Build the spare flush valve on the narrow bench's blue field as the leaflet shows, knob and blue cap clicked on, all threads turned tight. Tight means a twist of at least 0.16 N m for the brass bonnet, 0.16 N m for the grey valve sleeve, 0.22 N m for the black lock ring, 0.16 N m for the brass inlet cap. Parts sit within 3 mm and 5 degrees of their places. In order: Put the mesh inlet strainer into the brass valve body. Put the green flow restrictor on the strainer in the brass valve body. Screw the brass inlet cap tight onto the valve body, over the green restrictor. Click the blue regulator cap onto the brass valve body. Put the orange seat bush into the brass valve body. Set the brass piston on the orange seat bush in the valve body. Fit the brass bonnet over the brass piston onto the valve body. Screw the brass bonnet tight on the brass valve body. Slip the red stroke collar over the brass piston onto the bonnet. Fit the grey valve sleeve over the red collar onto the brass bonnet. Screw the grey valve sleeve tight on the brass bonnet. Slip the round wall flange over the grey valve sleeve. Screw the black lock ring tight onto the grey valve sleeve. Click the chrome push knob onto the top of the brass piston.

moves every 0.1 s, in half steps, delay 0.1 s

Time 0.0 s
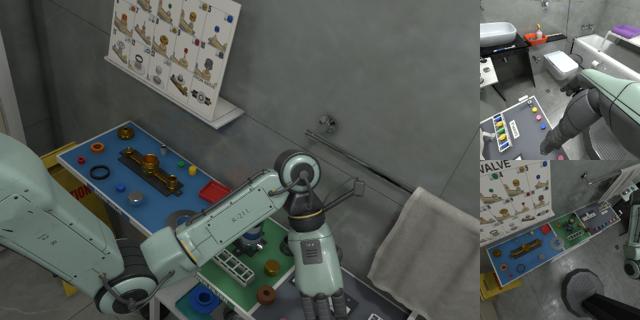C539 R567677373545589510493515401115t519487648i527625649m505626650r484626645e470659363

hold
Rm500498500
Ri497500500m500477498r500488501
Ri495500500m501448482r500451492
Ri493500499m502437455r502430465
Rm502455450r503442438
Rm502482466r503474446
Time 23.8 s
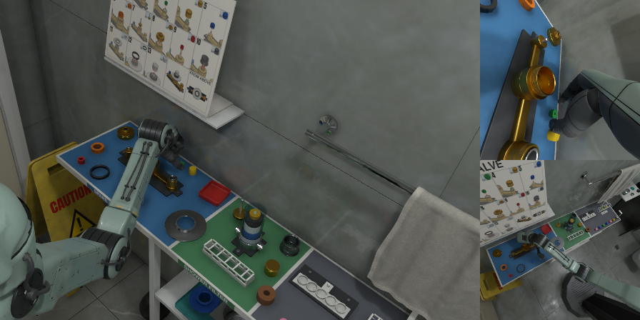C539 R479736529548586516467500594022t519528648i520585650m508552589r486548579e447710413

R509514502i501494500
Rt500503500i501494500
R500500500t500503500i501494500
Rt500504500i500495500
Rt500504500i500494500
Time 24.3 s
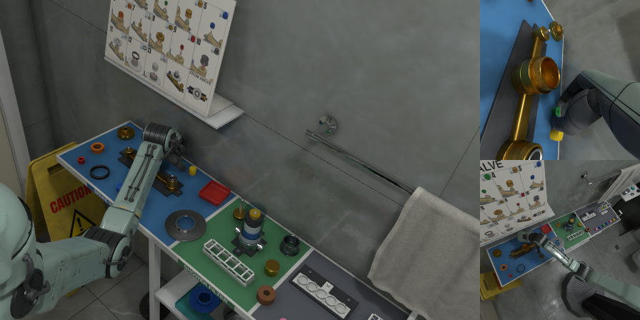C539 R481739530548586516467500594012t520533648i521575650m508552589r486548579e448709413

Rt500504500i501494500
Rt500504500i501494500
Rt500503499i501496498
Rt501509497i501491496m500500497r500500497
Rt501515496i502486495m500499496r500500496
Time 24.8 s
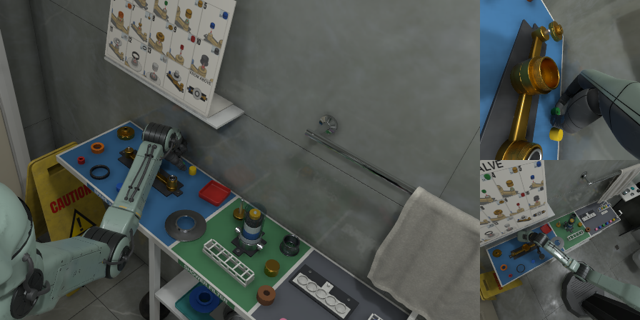C539 R481739530548586517467500594007t519535649i522570651m508552589r486548579e448709413

R500498500500498500500i502486495
R499486496m500500496r500500497
R499472488500498500500t502514496i503485495m500500496r500500497
R496462470499494502500m500500496r500500497
R492456450499490502500i502486495m500500496r500501497
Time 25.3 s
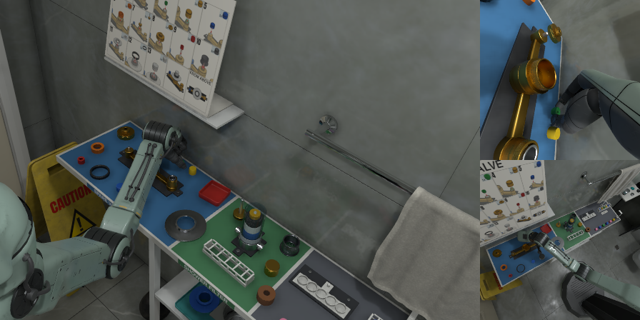C539 R480735528547586518465500594005t519537648i522570650m508552583r486548573e448710411

R491454432499488502500m500500496r500501497
R491458422498488501500
R488470420500490500500m500501497r500501497
R486484429499494498500
R488500451
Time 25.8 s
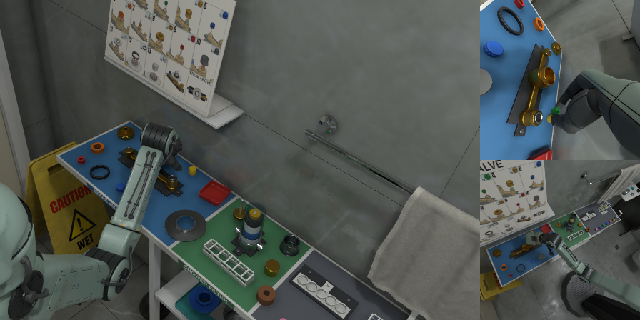C539 R478725511544587523456499590005t520537648i521570650m508552578r486550570e448718402

R492510473498498499500m500501499r500502499
R497510488
hold
hold
hold
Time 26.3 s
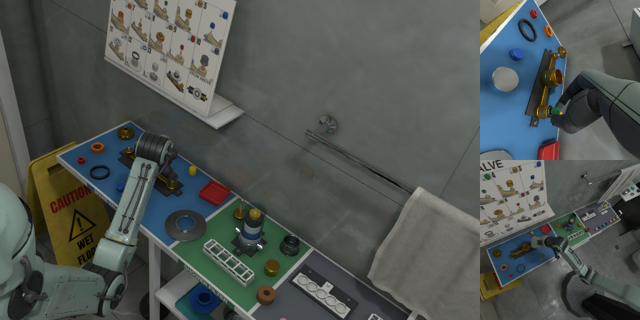C539 R476726503545586523454500589006t520537648i521570650m508554576r486552567e447722397

R501506502
R501512504
R501514502
R500512500
R500508500
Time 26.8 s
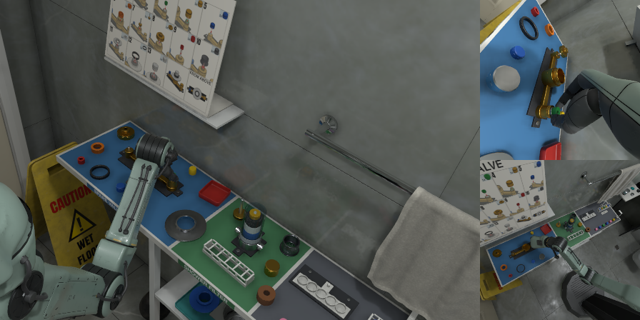C539 R476729504545586523454501589006t520537648i521570650m508554576r486552567e447722396

hold
hold
R500504500t501507498i501493498
Rt500501500i500499500
R500502500t500499500i500501500
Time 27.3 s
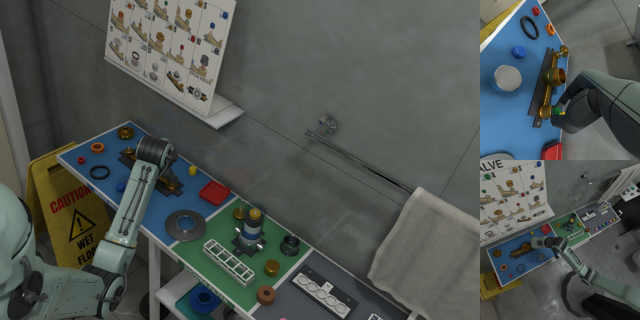C539 R476729504545586523454500589007t519536648i521570650m508554576r486552567e447722396

hold
Ri500501500
R500500500t501499500i500501500
Rt500495500i499506500m500500501r500500501
Rt500492500i498511499m500501504r500498505
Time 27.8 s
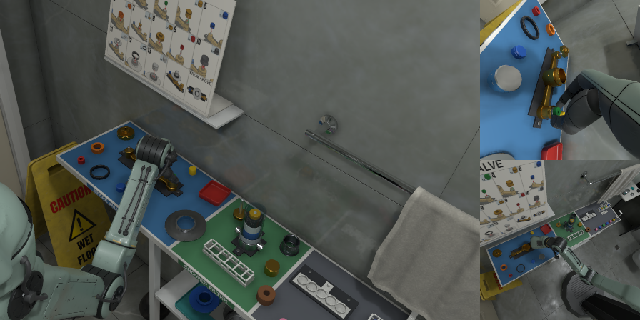C539 R476729504545586523454501589010t520534648i521572650m508554576r486552567e447722396

Rt500495500i499511499m500499508r500499506
Rt500499500i499505500m500499505r500499506
R500496500t500499500i499502500m499499507r500499506
R492480494501502502500t500496500i499504500m499498505r500498505
R488460487499506504500t500493500i500507500r500498504
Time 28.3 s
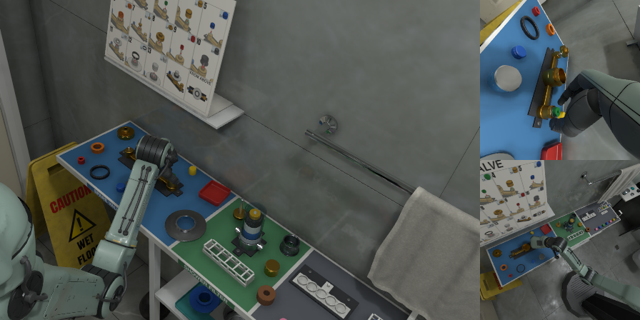C539 R476728504545586523454500589021t519528648i520584650m508553585r486550577e447722396

R502450468497512505500t500490500i500509500m500500503
R521450448496518507500t500491500i500509500
R538462427496520509500
R547474414496518507500
R549486409496516507500
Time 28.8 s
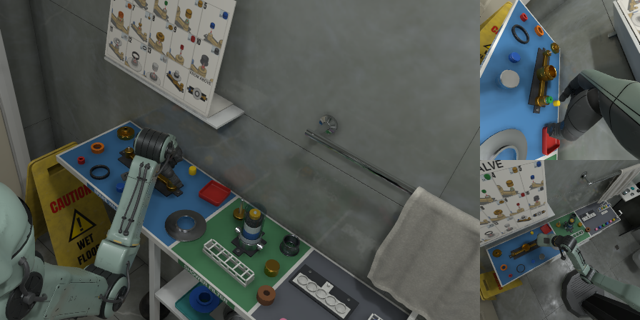C539 R482716487542590514468499595038t519516648i520596650m508552589r486548579e450723394

R551494409496514507500
R553502408496514507500
R556504410496512507500
R558508409496512507500
R561512412496512507500
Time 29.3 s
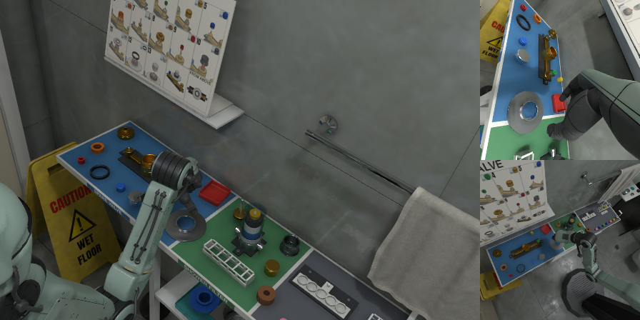C539 R494715464537592509479499598039t519516648i520596650m508552589r486548579e455727385

R564516416496512509500
R569516419496512509500
R572518424497514511500
R577520433497514513500
R585522441497514513500
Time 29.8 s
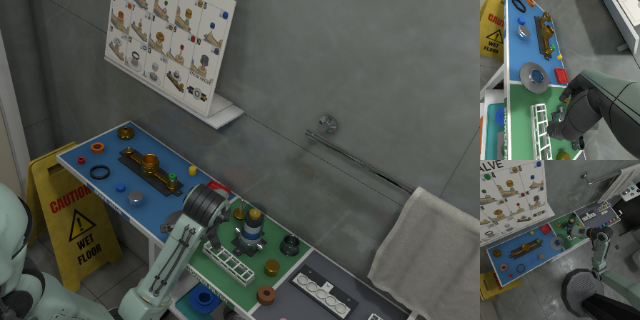C539 R513720442528596503491499600039t519516648i520596650m508552589r486548579e462729373

R592522451498516515500
R596522465499518517500
R600522478499518519500
R601522497502520520500
R594522509502520520500
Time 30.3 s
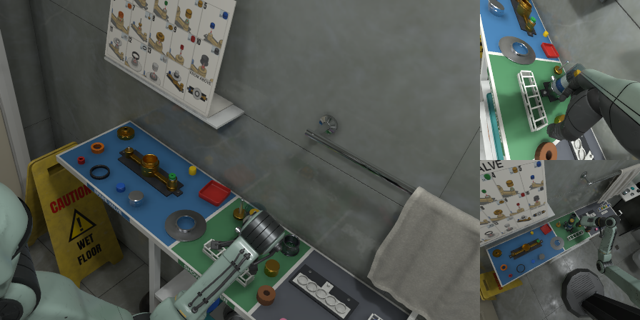C539 R539726431511599499507500600039t519516648i520596650m508552589r486548579e476725369

R564520513502516514500
R532518512502512508500
R512510507
hold
hold
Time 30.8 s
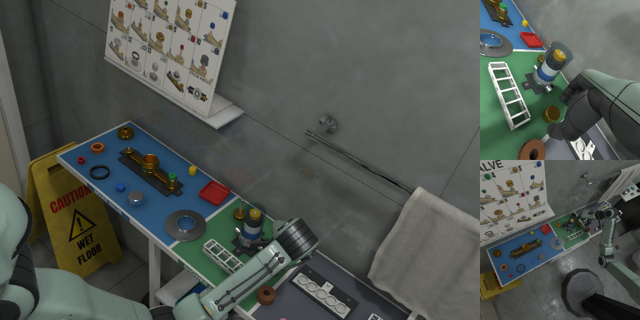C539 R551731434500600500518500598039t519516648i520596650m508552589r486548579e485719370

R499500502500500500500
hold
R500502500t500504500i500498500
R501514502t500507500i500495500
R499526504
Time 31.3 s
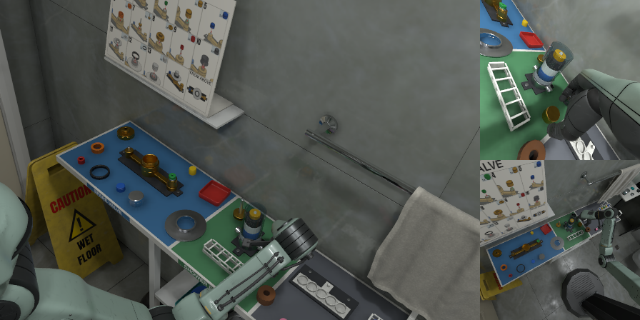C539 R551731434500600500518500598036t519518648i520595650m508552589r486548579e485719370

R499532504t500504500i500495500
R501528502t500503500i500496500
R500516500i500496500
Rt501503500i500496500
Rt501504500i500496500
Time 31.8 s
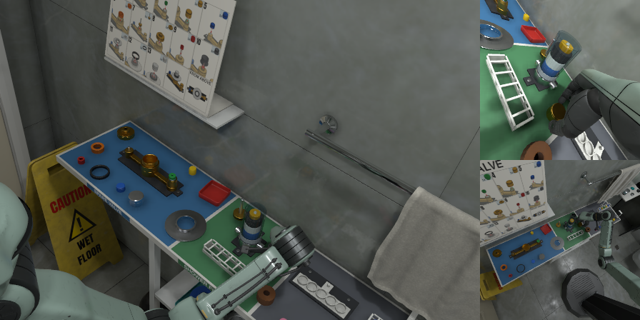C539 R551738435500600500517500598026t519524648i520588650m508552589r486548579e483721369

Rt500504500i500496500
Rt500504500i500496500
Rt500504500i500496500
Rt500504500i500496500
Rt500503499
Rt501511497i502489497m500500497r500501498
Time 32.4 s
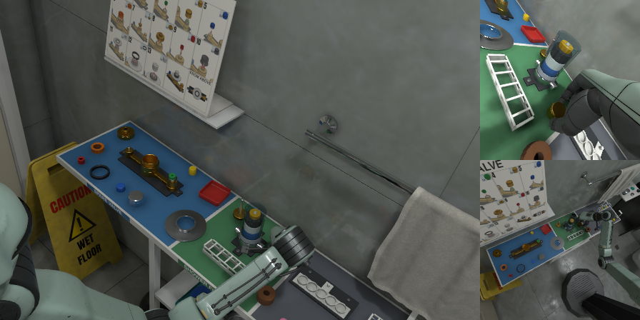C539 R551738435500600500518500598019t519529649i520583650m508552589r486548579e483721369

Rt502519495i503481495m500500496r500500496
R498498499t502522494i503479494m500500496
R493480496500502500500t502523494i503478494m500500496r500500497
R481460493t502523494m500500496r500500497
R452448491499506498500m500500496r500500497
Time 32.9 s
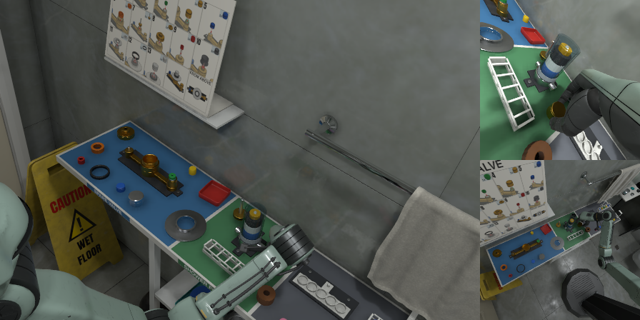C539 R549733434500600500518500598017t520531648i520581650m508552583r486548574e483721369

R421448491499510496500t502524493i504476493m500500496r500501497
R401458503499510496500m500500496r500501497
R395468519499510498500m500500496r500501497
R398476535498508501500m500501497r500501497
R403482546498506501500
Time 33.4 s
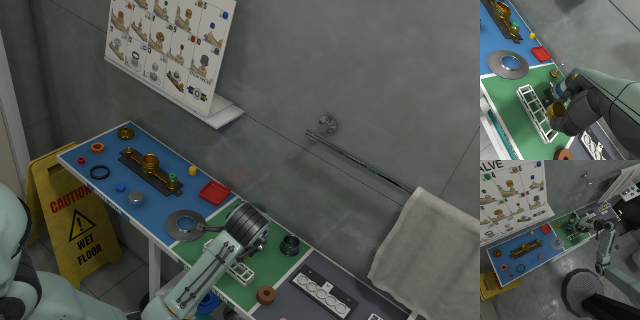C539 R526723435504600500527499596017t519531648i521581650m508552577r486550570e472726370

R406486557498506501500
R411488568t503524493m500501499r500502499
R417492575
R424494579
R430494586
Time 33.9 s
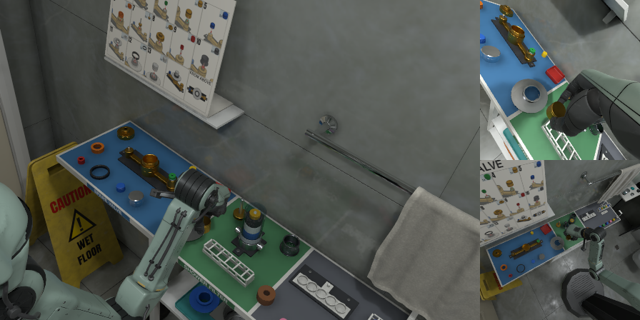C539 R499720456504600498530501595017t519531648i521581650m508554575r486552568e459727381

R435496589502498501500
R440500591502496501500
R448500596502494501500
R453500598501492502500
R460500601503492503500
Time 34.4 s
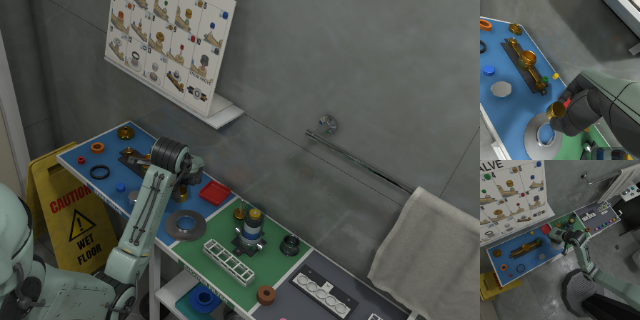C539 R483720482503600498526501596017t519531648i521581650m508554575r486552568e454721396

R468502600503490503500
R476504592503488503500
R487510566503490503500
R498516536
R504512513504498501500
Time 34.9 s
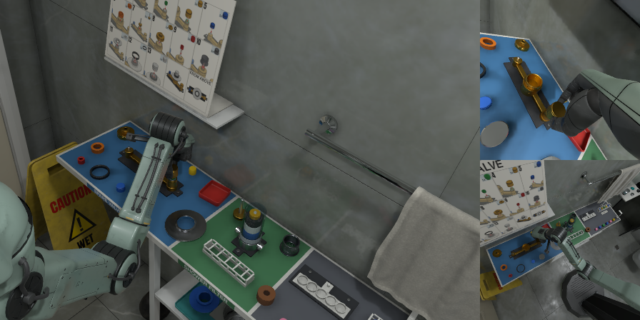C539 R477721502500600498519502598017t519531648i521581650m508554575r486552568e453714406

hold
hold
hold
hold
hold
R502506499t504524493
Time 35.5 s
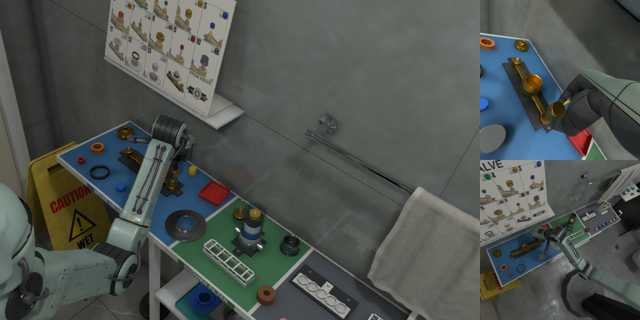C539 R477723503500600500518500598017t519531648i521581650m508554575r486552568e453714406

R504514499502500499500
R502522499
R500522500502506499500
R499514498500534500500
R499506498500566500500
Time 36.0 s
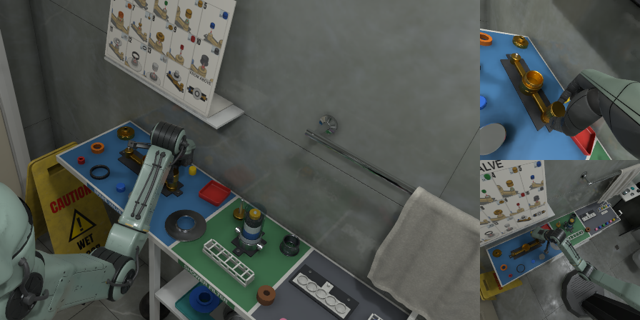C539 R478727503500600501523499597017t521531648i521581650m508554575r486552568e452716404

R498502499499580498500
R498502499499582498500
R498502499499576498500
R500500500498546499500
R500500500498516499500
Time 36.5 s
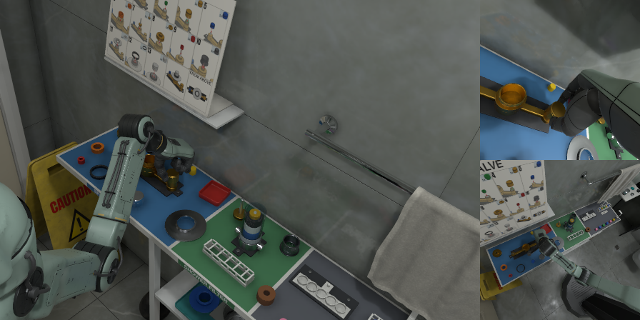C539 R477727503501600501581499559017t520531648i521581650m508554575r486552568e443715407

hold
hold
R500502500t503518495i502482495
R500504500t501506499i501494499
Rt500499500i500501500
R500502500501498502500
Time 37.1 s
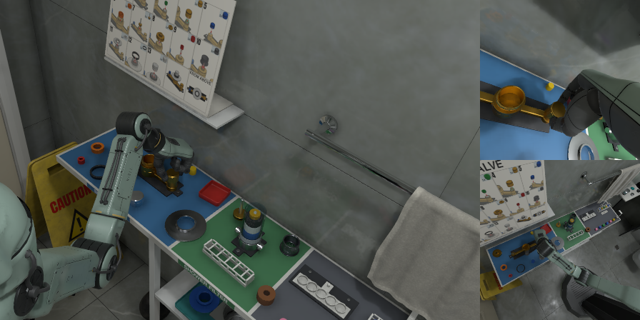C539 R477727503501600500582499557018t521530648i521581650m508554575r486552568e442714409

R500500500500492500500
R498498499500488500500t500499500i500501500
R482498495499492502500t500497500i500502500
R468496490499496502500t500495500i500505500m500499504r500498503
R479496483t499496500i499502499m500498508r500497507
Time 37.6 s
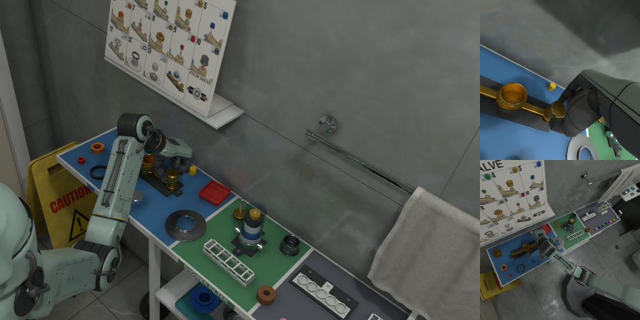C539 R476727502501600500579499562024t520528648i520588650m508554575r486552568e442715408

R497498474i500496499m500499510r500497508
R502500462i500490499m500500508r500499507
R503500460t500499500i500487499m500500506r500500505
R520500482i501485499r500500503
R539498514i502487499
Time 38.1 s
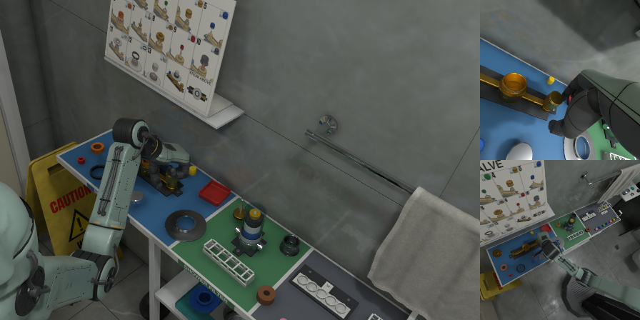C539 R475727495500600500578500562031t520524648i518595650m508552587r486549578e441719403

R538500547i501495500r500500501
R519502567i500502500
R500500558i499505501
R488496541
R492498540t507511500m500500501
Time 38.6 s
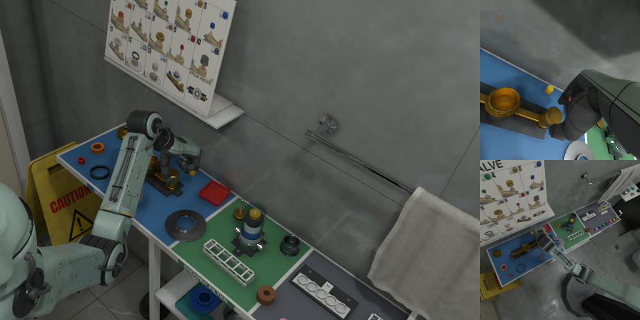C539 R480727506500600499578501563038t514513648i520588650m508552589r486549580e444711412

R495500541t507515500
R478500519t504519500
R459500487t501515499
R464498452t499504500
R483500430t498496500
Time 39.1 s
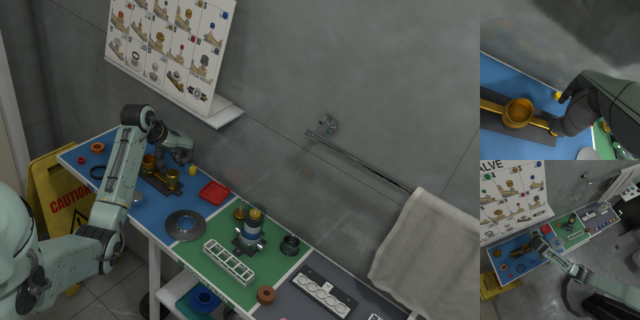C539 R475727511500600500578500562023t522528649i519589650m508552590r486549580e442710413

R502502441
R513504459t498496500
R509504458t499498500i500489499
R503500460i501487499
R520500482i502485499
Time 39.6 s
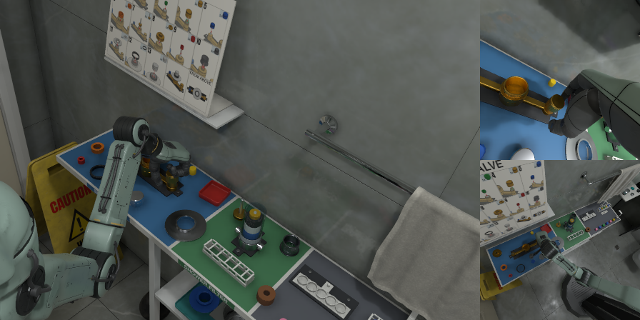C539 R475727497500600501578499562031t520524649i518598650m508552590r486549580e441718404

R539500514i502487499
R536502548i501496499
R519502569i500503500
R502498558i499505501
R488498541i499504501
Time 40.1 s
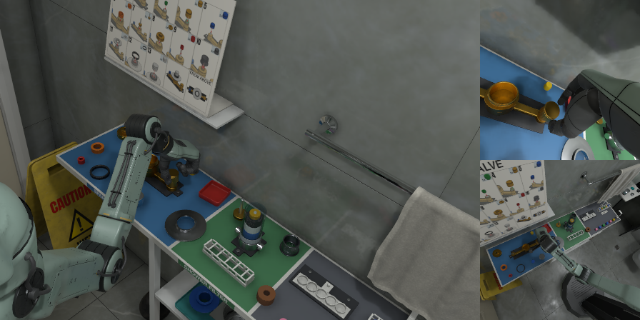C539 R481727505500600499578501562033t514517649i520585649m508552590r486549580e445712411

R490498540t507510499
R495500541t508515500i500501500
R479500520t505518499
R459500487t501516499
R463498450t499503500
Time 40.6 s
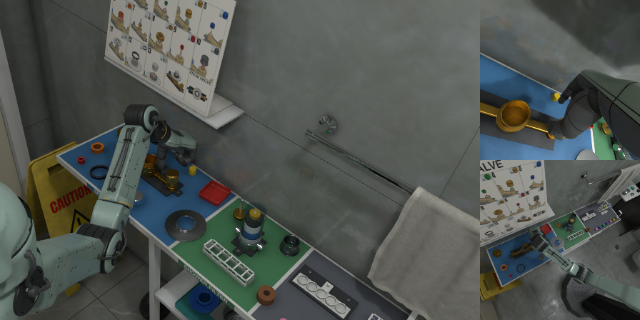C539 R476727512500600499578500562025t522526649i520588650m508552590r486549580e442710413

R483500430t497496500
R503502443
R513502459t498496500
R509502458i499489499
R505502459i500486499
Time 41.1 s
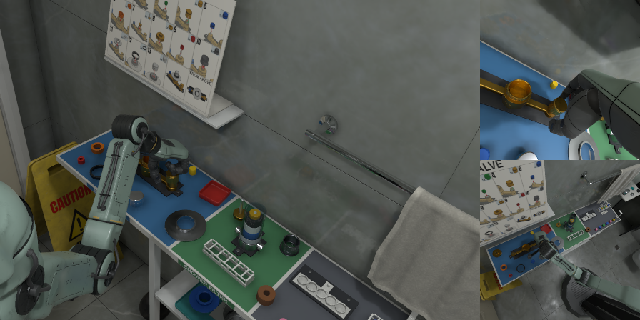C539 R475727498500600501578499562032t520524648i519599650m508552590r486549580e441718404

R522502481i501485499
R539500514i501487499
R534502549i500497499
R519502569i500503500
R502498558i499505501
